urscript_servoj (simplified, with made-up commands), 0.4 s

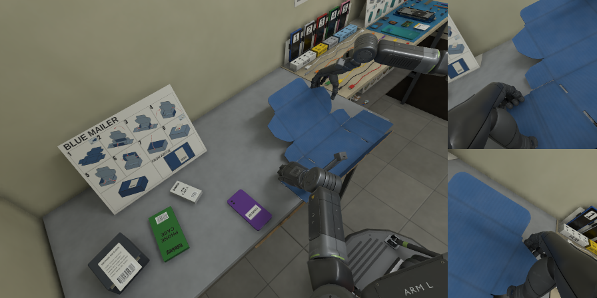R joints 56 24 -49 72 41 -70 37, 617 -148 903, -9 16 -98, 100 0 -9, 71, tips 15 4 124, 21 91 125, 4 89 125, -12 90 122, -28 91 109. L joints 30 53 -57 111 25 -51 66, 443 191 819, 4 -25 -97, -100 -1 -4, 69, tips 14 -5 125, 21 -89 126, 4 -90 125, -12 -89 122, -28 -92 108. Torso joints 340. Base. Camera 177 598 1575, 57 -31 -76, -62 -78 -14
right: servoj([0.9780, 0.4231, -0.8601, 1.2623, 0.7188, -1.2140, 0.6534])
right: rq_move(66)
right: set_thumb([0.015, 0.004, 0.124])
right: set_index([0.021, 0.091, 0.125])
right: set_middle([0.004, 0.089, 0.125])
right: set_ring([-0.012, 0.090, 0.122])
right: set_little([-0.028, 0.091, 0.109])
left: servoj([0.5314, 0.9198, -0.9968, 1.9424, 0.4415, -0.8922, 1.1552])
left: rq_move(71)
left: set_thumb([0.014, -0.005, 0.125])
left: set_index([0.021, -0.089, 0.126])
left: set_middle([0.004, -0.090, 0.125])
left: set_ring([-0.012, -0.089, 0.122])
left: set_little([-0.028, -0.092, 0.108])
set_torso([0.340])
set_base([0.000, 0.000, 0.0000])

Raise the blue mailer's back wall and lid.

right: servoj([0.8495, 0.6084, -0.7443, 1.7109, 0.7826, -1.3257, 0.8379])
right: rq_move(70)
right: set_thumb([0.015, 0.005, 0.124])
right: set_index([0.021, 0.088, 0.126])
right: set_middle([0.004, 0.090, 0.125])
right: set_little([-0.028, 0.092, 0.108])
left: servoj([0.5179, 0.9105, -1.0051, 1.9146, 0.4407, -0.8697, 1.1559])
left: rq_move(114)
left: set_thumb([0.015, -0.015, 0.125])
left: set_index([0.021, -0.085, 0.126])
left: set_middle([0.004, -0.087, 0.125])
left: set_ring([-0.013, -0.090, 0.122])
left: set_little([-0.027, -0.092, 0.109])
